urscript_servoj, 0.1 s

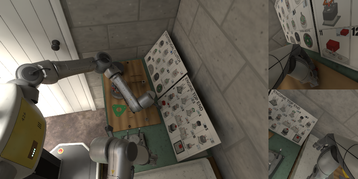R joints 78 53 -53 118 -118 96 -105, 554 -97 310, 0 0 -100, 100 0 0, 104, tips 9 -10 133, 25 112 135, 7 113 135, -11 113 131. L joints 55 47 -78 89 38 -91 128, 692 335 13, 1 2 -100, -39 -92 -2, 0, tips 18 -40 122, 19 -59 123, 7 -47 76, -11 -44 68. Torso joints 733. Base. Camera 511 -262 1041, 6 57 -82, 100 -7 2
servoj([1.3671, 0.9230, -0.9303, 2.0601, -2.0677, 1.6778, -1.8283]) # right
rq_move(0) # right
set_thumb([0.009, -0.010, 0.133]) # right
set_index([0.025, 0.112, 0.135]) # right
set_middle([0.007, 0.113, 0.135]) # right
set_ring([-0.011, 0.113, 0.131]) # right
servoj([0.9659, 0.8167, -1.3635, 1.5461, 0.6667, -1.5946, 2.2383]) # left
rq_move(255) # left
set_thumb([0.018, -0.040, 0.122]) # left
set_index([0.019, -0.059, 0.123]) # left
set_middle([0.007, -0.047, 0.076]) # left
set_ring([-0.011, -0.044, 0.068]) # left
set_torso([0.733])
set_base([0.000, 0.000, 0.0000])

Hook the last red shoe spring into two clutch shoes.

servoj([0.9708, 0.8294, -1.3541, 1.5683, 0.6730, -1.6103, 2.2356]) # left
set_thumb([0.019, -0.045, 0.120]) # left
set_index([0.020, -0.054, 0.121]) # left
set_middle([0.007, -0.047, 0.073]) # left
set_ring([-0.011, -0.044, 0.065]) # left
set_base([0.000, 0.000, -0.0004])
